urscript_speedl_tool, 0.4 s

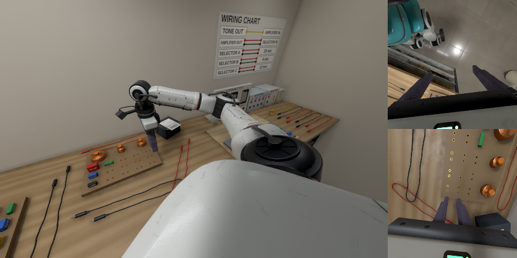R -183 404 440, -1 100 1, -49 -1 87, 26. L -324 211 -299, 0 100 0, -43 0 -90, 128. Base. Head -64 35. Camera 1353, 0 57 82, 100 0 0

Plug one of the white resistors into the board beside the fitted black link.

speedl(in_tool([-0.226, -0.075, 0.000, 0.00, 0.00, 0.00]), a=5) # right
rq_move(204) # right
speedl(in_tool([0.000, 0.000, 0.000, 0.00, 0.00, 0.00]), a=5) # left
rq_move(0) # left
set_base([0.000, 0.000, 0.000])
set_head([0.00, 0.00])
